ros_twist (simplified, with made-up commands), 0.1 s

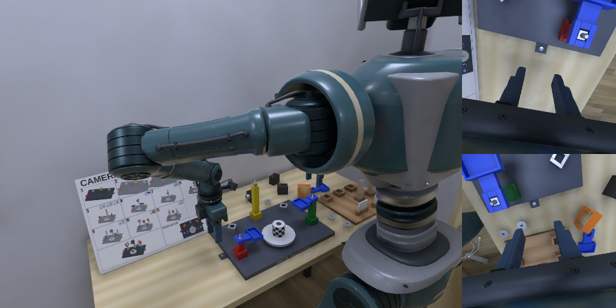R 347 -100 155, 0 0 -100, 100 -5 0, 44. L 340 308 102, 0 0 -100, -100 1 0, 40. Base. Camera -294 572 662, 81 -43 -40, -49 -87 -6

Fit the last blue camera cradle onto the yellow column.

right_twist: {linear: {x: 0.175, y: -0.174, z: -0.130}, angular: {x: 0.00, y: 0.01, z: -0.22}}
right_gripper: {position: 0.044}
left_twist: {linear: {x: 0.000, y: 0.000, z: 0.000}, angular: {x: 0.00, y: 0.00, z: 0.00}}
left_gripper: {position: 0.040}
cmd_vel: {linear: {x: 0.000, y: 0.000}, angular: {z: 0.00}}
